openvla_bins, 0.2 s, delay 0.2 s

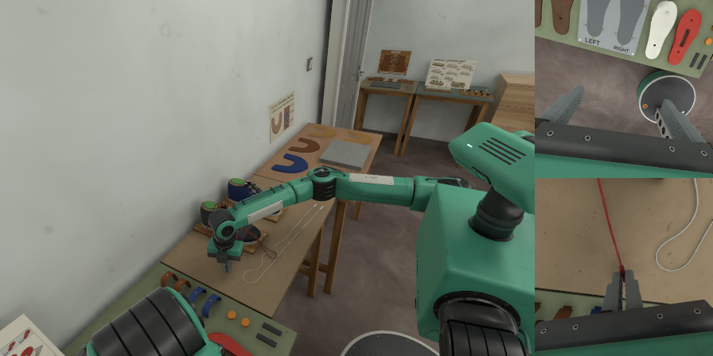R -138 315 946, 0 84 53, 99 9 -14, 6. L -95 316 343, 2 84 54, 40 -50 76, 110. Base. Camera 817, -2 -84 -54

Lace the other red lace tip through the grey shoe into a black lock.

128 136 127 128 128 128 1 128 128 128 128 128 128 255 128 128 128
